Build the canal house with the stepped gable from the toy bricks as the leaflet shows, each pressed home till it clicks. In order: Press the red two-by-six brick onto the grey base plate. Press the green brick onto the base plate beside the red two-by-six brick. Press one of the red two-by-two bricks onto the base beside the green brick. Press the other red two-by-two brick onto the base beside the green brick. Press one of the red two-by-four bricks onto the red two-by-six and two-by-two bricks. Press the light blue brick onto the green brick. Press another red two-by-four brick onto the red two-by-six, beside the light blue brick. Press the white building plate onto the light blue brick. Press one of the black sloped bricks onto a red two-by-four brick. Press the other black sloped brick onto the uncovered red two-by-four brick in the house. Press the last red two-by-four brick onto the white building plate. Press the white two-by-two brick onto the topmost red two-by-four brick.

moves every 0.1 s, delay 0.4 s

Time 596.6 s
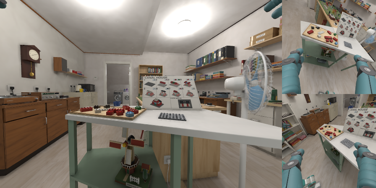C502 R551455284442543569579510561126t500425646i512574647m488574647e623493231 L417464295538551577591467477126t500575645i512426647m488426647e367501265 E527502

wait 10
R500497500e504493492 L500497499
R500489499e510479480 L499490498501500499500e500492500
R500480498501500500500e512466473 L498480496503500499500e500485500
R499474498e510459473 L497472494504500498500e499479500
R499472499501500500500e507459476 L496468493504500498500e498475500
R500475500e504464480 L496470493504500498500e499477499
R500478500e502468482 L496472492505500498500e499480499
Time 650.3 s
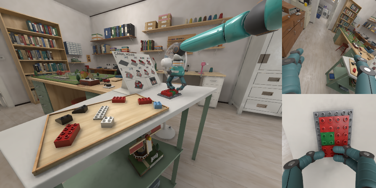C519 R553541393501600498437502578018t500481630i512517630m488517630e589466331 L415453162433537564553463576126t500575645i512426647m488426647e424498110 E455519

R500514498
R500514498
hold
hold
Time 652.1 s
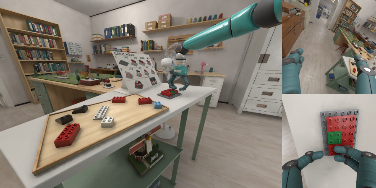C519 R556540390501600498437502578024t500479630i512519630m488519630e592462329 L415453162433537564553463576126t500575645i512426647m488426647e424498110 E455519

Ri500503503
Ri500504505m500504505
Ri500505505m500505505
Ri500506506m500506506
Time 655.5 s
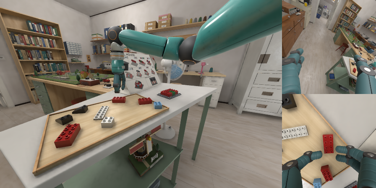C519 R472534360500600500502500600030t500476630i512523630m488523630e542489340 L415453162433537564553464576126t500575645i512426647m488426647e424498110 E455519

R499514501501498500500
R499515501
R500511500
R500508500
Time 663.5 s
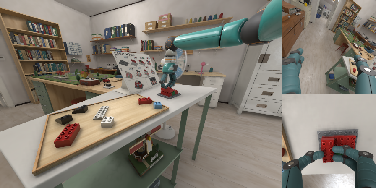C519 R539536386500600500576500564018t500480630i512516631m488516630e589473331 L415453162433537564553463576126t500575645i512426647m488426647e424498110 E455519

R503502500
R502505498
R500513498
R499520498
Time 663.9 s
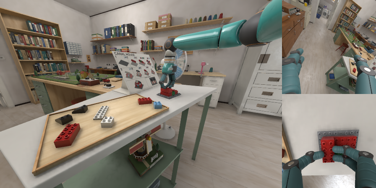C519 R538536387500600500576500564018t500480630i512516631m488515630e588474332 L415453162433537564553463576126t500575645i512426647m488426647e424498110 E455519

R499520498
hold
hold
R500509499
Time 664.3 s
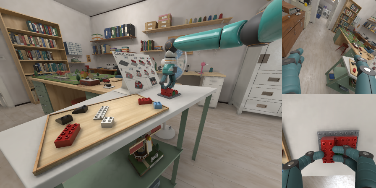C519 R539538387500600501577499564019t500480628i512516630m488516630e589475332 L415453162433537564553463576126t500575645i512426647m488426647e424498111 E455519

R500502499t500508497i500492498m500493498
R500499499t500503499i500497499m500497499
R499497500t500499500i500501500m500501500
Rt500498499i500503499m500502499
Rt500497500m500504500
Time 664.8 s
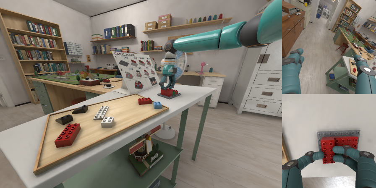C519 R539537387500600500577500564019t500480628i512516630m488516629e588475332 L415453162433537564553463576126t500575645i512426647m488426647e424498111 E455519

Rt500498500i500504500m500504500
Ri500503501m500504501
Rt500500501i500503501
Rm500502501
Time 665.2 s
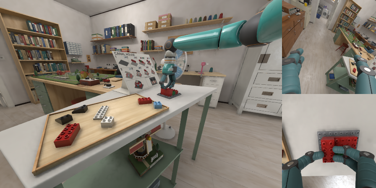C519 R538536387500600500576500564021t500479628i512517629m488517629e588474332 L415453162433537564553463576126t500575645i512426647m488426647e424498110 E455519

R500498499t500499501i500502501m500502501
R499487496503498500500
R497476493507496501500e512473494
R495477489512494501500i500501500e517457489
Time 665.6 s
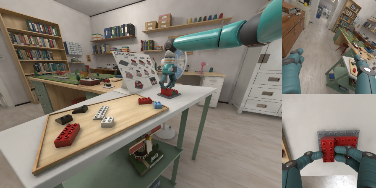C519 R538536387500600500576500564027t500477629i512521630m488521630e588474332 L415453162433537564553463576126t500575645i512426647m488426647e424498110 E455519

R494486486515493500500e514443485
R493492484517492500500e501425483
R490496480518490500500e483415481
R488492477520489500500
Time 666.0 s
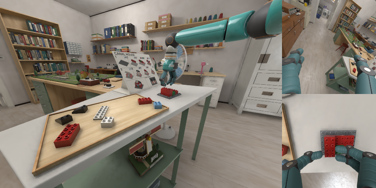C519 R537530384499599510573494568029t500477630i512522631m488522631e593464329 L415454162433537564553463576126t500575645i512426647m488426647e425499111 E455519

R487496471516485498500
R483496465510479496500
R482499463503477494500
R482500464497476492500e493491498
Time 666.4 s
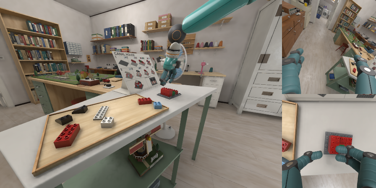C519 R534526377497593537563473573029t500476630i512523631m488522631e589431321 L415453162433537564553463576126t500575645i512426647m488426647e424498110 E455519

R483502468490478491500
R484503472483481491500
R486506476480484491500
R487507478480486493500
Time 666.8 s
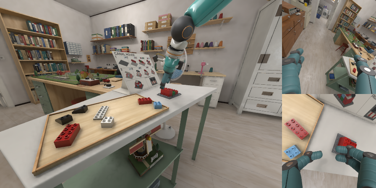C519 R526525361492591541534464587029t500476630i512523631m488522631e585423318 L415453162433537564553464576126t500575645i512426647m488426647e424498110 E455519

R489511480482488494500
R490518484488490496500
R492522488492492498500
R496515493496495499500
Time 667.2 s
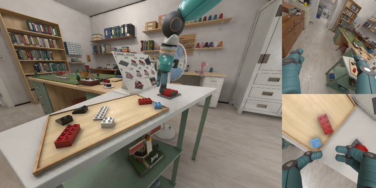C519 R520528349496599514507486599029t500476630i512523631m488522631e581428322 L415453162433537564553464576126t500575645i512426647m488426647e424499110 E455519

hold
hold
R501500500
hold
